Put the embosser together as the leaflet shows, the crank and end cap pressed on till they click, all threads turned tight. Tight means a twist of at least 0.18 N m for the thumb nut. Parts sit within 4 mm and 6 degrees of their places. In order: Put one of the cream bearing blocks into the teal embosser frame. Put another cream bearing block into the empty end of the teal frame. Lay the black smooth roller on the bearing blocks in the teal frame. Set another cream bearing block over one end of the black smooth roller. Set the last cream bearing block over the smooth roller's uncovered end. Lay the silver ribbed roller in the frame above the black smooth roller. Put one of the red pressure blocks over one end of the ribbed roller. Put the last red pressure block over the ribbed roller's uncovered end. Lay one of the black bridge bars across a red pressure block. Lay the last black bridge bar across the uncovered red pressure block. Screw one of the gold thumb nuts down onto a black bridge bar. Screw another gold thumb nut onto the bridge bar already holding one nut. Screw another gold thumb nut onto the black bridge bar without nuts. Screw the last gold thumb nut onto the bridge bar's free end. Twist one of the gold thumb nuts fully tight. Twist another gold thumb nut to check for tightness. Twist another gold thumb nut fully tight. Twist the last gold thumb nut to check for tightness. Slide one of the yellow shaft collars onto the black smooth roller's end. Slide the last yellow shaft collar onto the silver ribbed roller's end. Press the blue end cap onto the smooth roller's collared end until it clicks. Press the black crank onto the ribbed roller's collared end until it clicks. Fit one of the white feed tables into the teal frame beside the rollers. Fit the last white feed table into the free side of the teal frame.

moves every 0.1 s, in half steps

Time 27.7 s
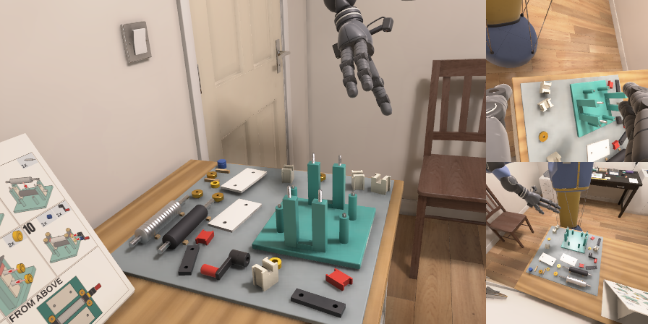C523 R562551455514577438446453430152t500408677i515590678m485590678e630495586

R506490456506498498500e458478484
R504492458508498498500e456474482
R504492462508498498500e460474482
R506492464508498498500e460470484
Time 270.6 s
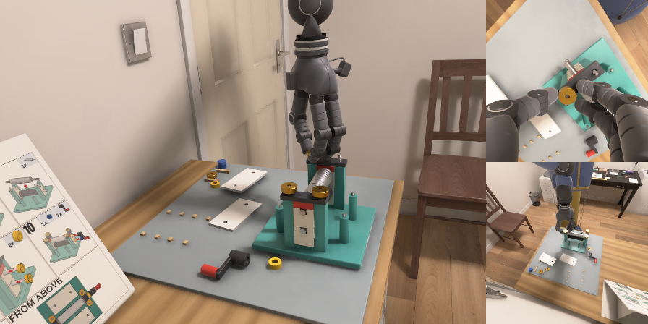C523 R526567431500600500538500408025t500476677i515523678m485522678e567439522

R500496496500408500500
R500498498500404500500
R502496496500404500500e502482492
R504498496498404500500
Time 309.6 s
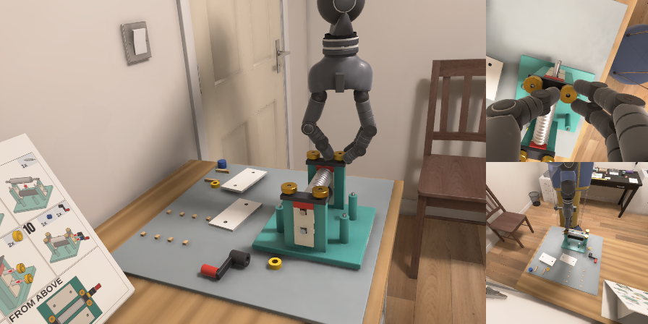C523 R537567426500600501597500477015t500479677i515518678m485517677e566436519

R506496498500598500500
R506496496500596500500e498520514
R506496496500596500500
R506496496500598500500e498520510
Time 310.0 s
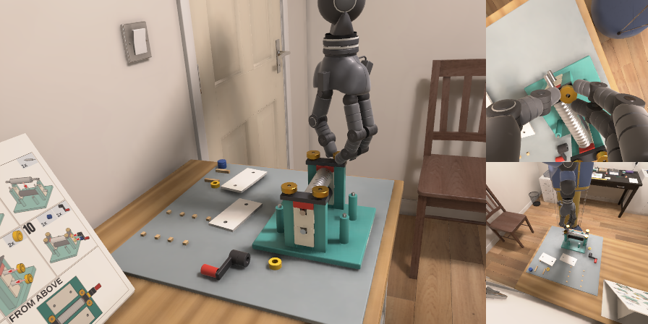C523 R537567426500600500557501418015t500479677i515518678m485517677e566440521

R506496496500598498500
R506496496500598498500e498522512
R504496496500598500500
R504496494500598500500e498520510
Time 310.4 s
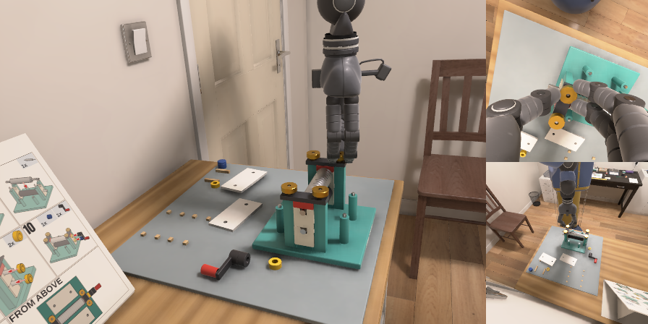C523 R538567426500600500487501401015t500479677i515518678m485517677e565444523

R504496494500596500500
R504496494500596500500e500518512
R504496494500586502500
R504496494500550502500
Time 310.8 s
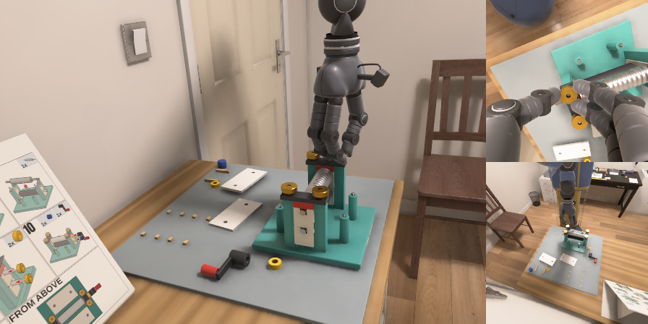C523 R538567426500600500420500440015t500480677i515518678m485517677e565447524

hold
hold
R502498498500500500500
hold
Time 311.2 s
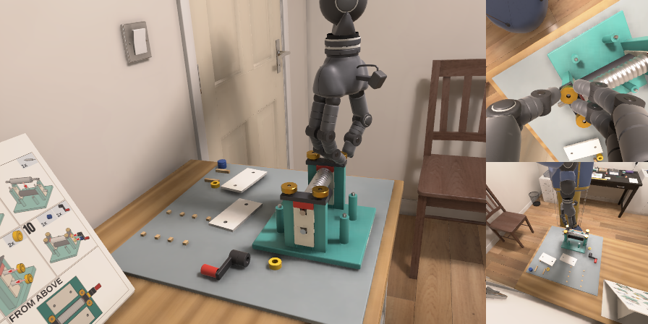C523 R538567426500600500416500446015t500480677i515518678m485517677e565448524

hold
hold
hold
R502498498500500500500
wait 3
R502496496500498500500t500508497i500495498m500496498e502492498
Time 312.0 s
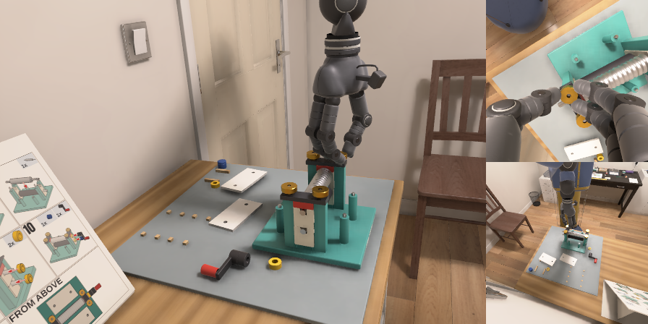C523 R538567426500600500416500446015t500480677i515518678m485517677e565448525

R502496494500496500500t500501500i500499500m500499500e502482494
Rt500499500i500501500m500501500e502478490
R502496494500492500500t500498500i500503500m500502500e504478496
R502496496500458500500t500497500i500504500m500504500e504484496
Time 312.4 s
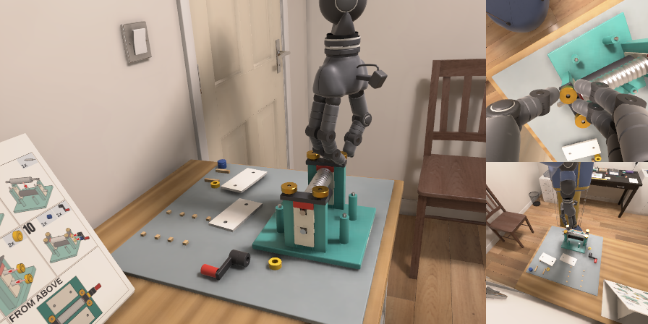C523 R538567426500600500418500443019t500477677i515520678m485519678e566443522

R502496498500422500500t500498499i500503500m500503500
R500496498500406500500e504486498
R500498500500404500500
R502498498500406500500e504484496
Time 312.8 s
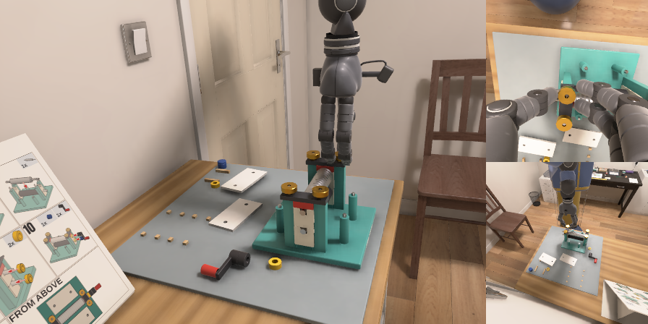C523 R538567426500600500469500405024t500475676i515522678m485522678e566439521

R502496498500408500500e502494500
R500496498500408500500
R500500498500406500500
R502500496500404500500
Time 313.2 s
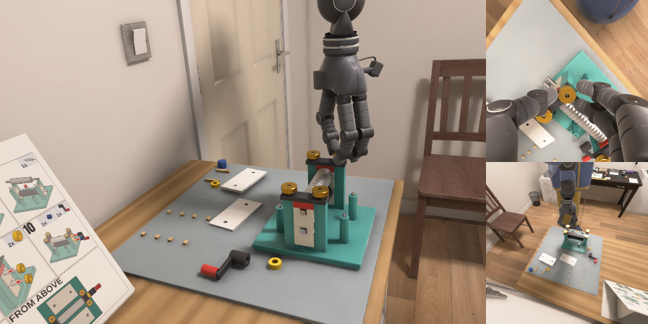C523 R538567426500600500538500407024t500475676i515522678m485522678e566438520

R502498496500402500500
R502496496500402500500e502482492
R502496498500404500500
R502496498500402502500e504482492
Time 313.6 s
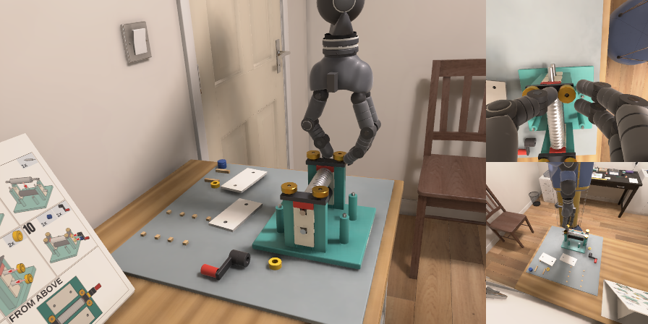C523 R537567425501600500586500449025t500475676i515522678m485522678e567434518

R502498498500402502500
R502498496500402500500e502484490
R502498496500404500500
R502496496500404500500e504482490
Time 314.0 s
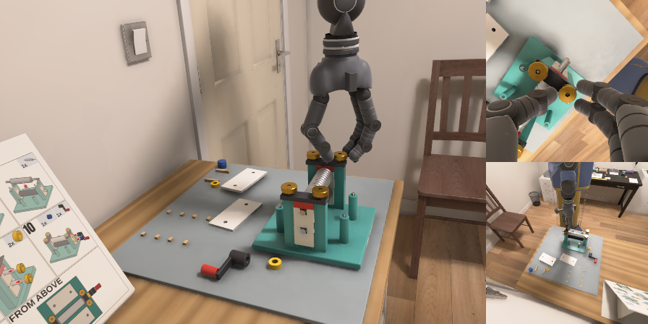C523 R537567425500600500596500528025t500475676i515522678m485522678e567430516

R504498498500402500500m500501500
R502496498500402500500e504482490
R502498498500402500500
R504498496500402500500e504482488
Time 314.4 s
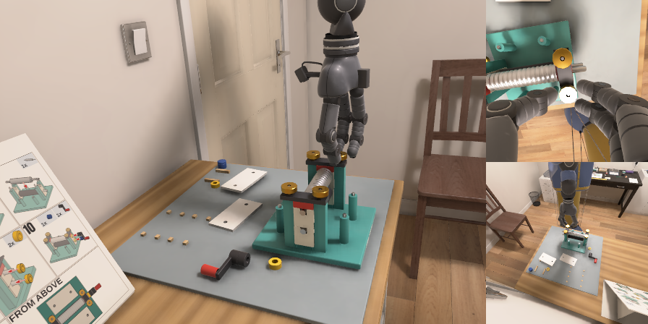C523 R537567425500600501552499585025t500475676i515522678m485523678e568425513

R504498498500404500500
R502496498500404500500e506478492
R504498498500432500500
R504498498500472500500
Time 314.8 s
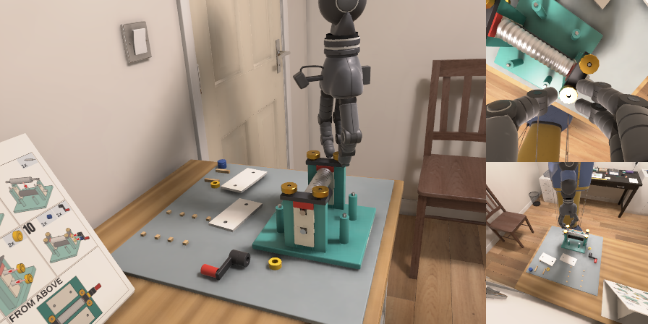C523 R538567425500600501490499599025t500475676i515523678m485523678e569421510

R502498498500494500500
hold
Rt500501500i500498500m500499500
R502496498t500504500i500495500m500496500
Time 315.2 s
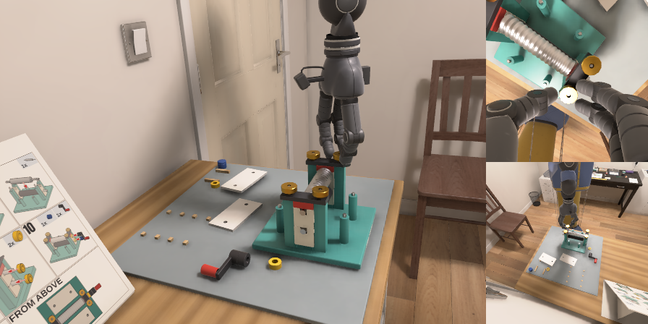C523 R538567425500600501487499599024t500476676i515522678m485522678e569421510

Re496520516
R502496498500502500500t500504500i500495500m500496500e494530522
R502498498500504500500t500499500i500500499m500495500e494530522
R502498498500530502500
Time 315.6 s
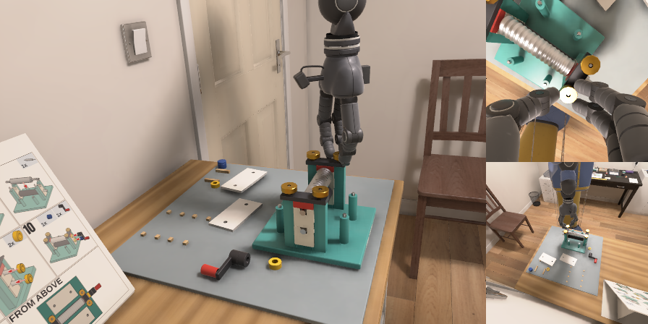C523 R538567425500600500491500600019t500477677i515520678m485518678e568425513

R502498498500568502500t500502500i500497499m500500499
R502498496500592500500t500507498i500494498m500497498
R500498496500598500500t500511497i500491498m500494498e494524512
R500498498500598500500t500512495i500490497m500492497
